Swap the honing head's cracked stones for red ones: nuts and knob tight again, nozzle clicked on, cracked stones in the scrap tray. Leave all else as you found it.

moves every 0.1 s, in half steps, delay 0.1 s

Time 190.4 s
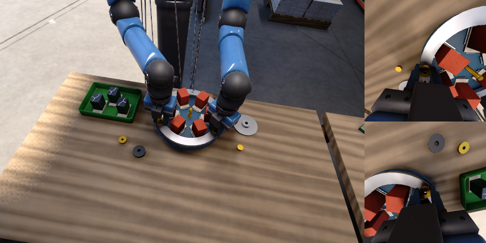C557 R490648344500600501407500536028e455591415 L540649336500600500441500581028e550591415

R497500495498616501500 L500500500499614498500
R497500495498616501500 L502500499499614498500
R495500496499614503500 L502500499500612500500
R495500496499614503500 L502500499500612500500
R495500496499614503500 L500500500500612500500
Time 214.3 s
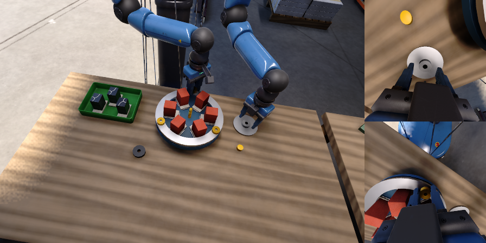C557 R521648384501600500588499548029e455593429 L580662357500600501438499578058e555594432

R502504499500618500500
R502504499500618500500
R502504499500618500500
R502502499500618500500
R502502499500618500500
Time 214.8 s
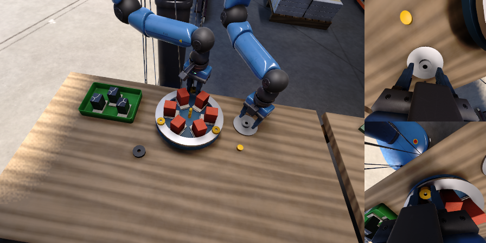C557 R521648383500600500582500443029e455593429 L580662357500600501438499578058e555594432

R499502498500618500500
R499502498500618500500
R499502498500618500500
R499502498500618500500
R499502498500618500500
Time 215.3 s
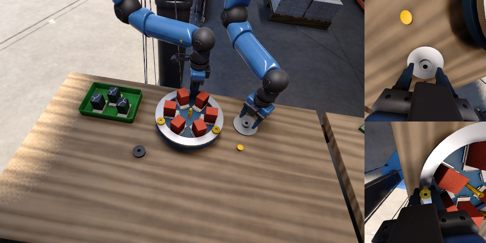C557 R521648383500600500486500401029e456593429 L580662357500600501438499578058e555594432

R499502498500618500500
R499502498500618500500
R499502498500618500500
R499502498500618500500
R500500500500618500500
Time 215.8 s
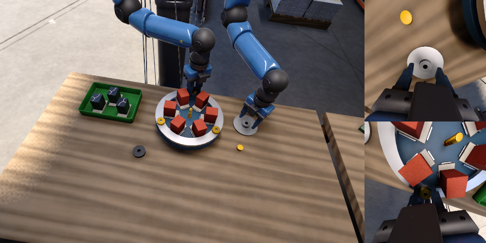C557 R521648383499600500405500468029e456593428 L580662357500600501438499578058e555594432

R500500500500618500500
R498500501500618500500
R498500501500618500500
R500500500500618500500
R500500500500616500500
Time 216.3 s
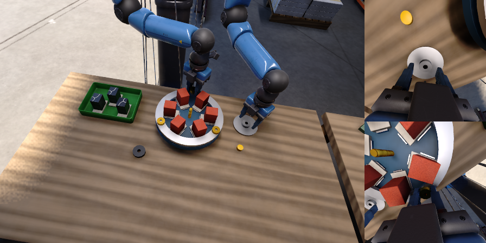C557 R521648383500600501429499571029e456593429 L580662357500600501438499578058e555594432

R500500500500616500500
R500500500500618500500
R500500500500610500511
R500500500500568500500
R500500500500524500500
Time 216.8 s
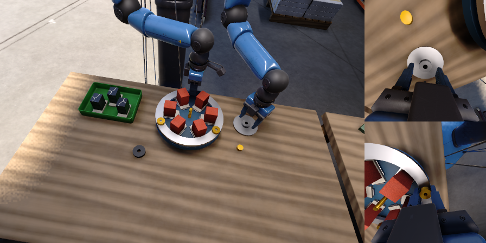C557 R521649383501600500525499597031e455593429 L580662357500600501438499578058e555594432

hold
hold
hold
R500500500498452501500
R500500500498404501500
R500498500500388500500
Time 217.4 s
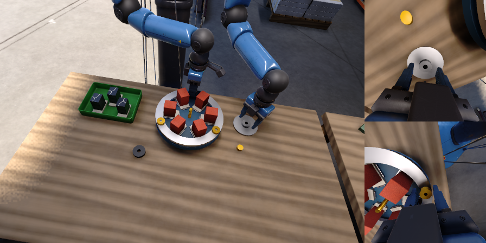C557 R521649383500600500515500599040e455593429 L580662357500600501438499578058e555594432

R500498500500388500500
R500500500500388500500
R500500500500386500500
R500500500500386500500
R500498500500386500500
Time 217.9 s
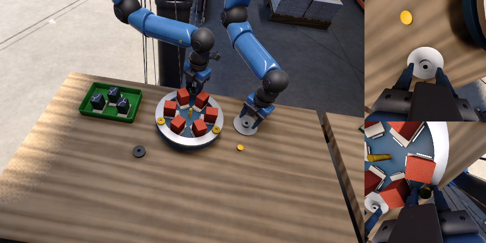C557 R521649383500600500421500561040e455593429 L580662357500600501438499578058e555594432

R500500500500388500500
R500500500500388500500
R500500500500386500500
R500498500500386500500
R500498500500388500500
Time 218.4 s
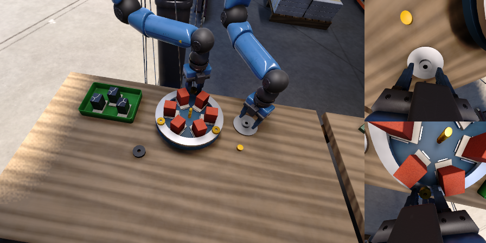C557 R521649383500600500408500460040e455593429 L580662357500600501438499578058e555594432

R500500500500388500500
R500500500500386500500
R500500500500386500500
R500498500498388501500
R500498500498388501500
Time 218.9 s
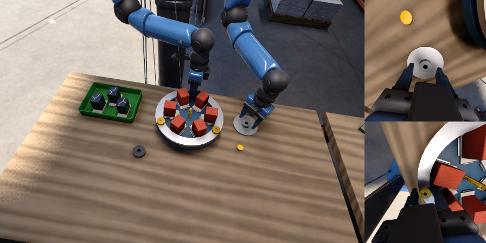C557 R521648383500600501491501400040e455593429 L580662357500600501438499578058e555594432

R500500500500386500500
R500500500500386500500
R500500500500386500500
R500500500500394500478
R500498500500434500500
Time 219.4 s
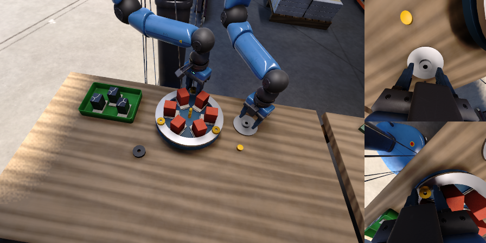C557 R521648383500600500583500445040e456593429 L580662357500600501438499578058e555594432

hold
R500500500
hold
hold
R500500500500508500500
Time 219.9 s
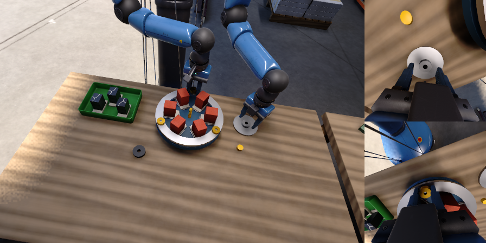C557 R521648383500600500596500471029e456593429 L580662357500600501438499578058e555594432

R500500500500548500500
R500500500500590500500
R500500500500608500500
R502500499500612500500
R502500499500614500500
